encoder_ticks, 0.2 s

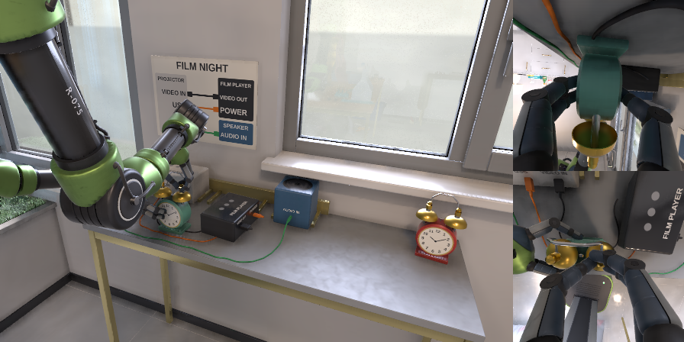R joints -19 13 93 39 -91 90, 545 10 155, 24 7 -97, 32 -95 1, 0, tips 0 -10 143, 12 -4 142, -12 12 146. L joints 5 0 71 83 -40 156, 537 63 66, 16 -90 -41, 99 17 0, 44, tips 0 30 145, 12 -30 146, -12 -30 146. Torso joints 696. Base. Camera -94 -657 578, 78 49 -38, 54 -84 2
1833,2190,3101,2495,1017,3077,0,0,-10,143,12,-4,142,-12,12,146,2104,2052,2855,2996,1593,3825,44,0,30,145,12,-30,146,-12,-30,146,696,0,0,2048

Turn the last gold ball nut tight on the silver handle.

1771,2142,3160,2316,1239,3439,0,0,-1,140,12,-5,141,-12,2,142,2103,2053,2849,2997,1597,3820,29,0,3,135,12,-7,139,-12,-8,139,696,0,0,2048
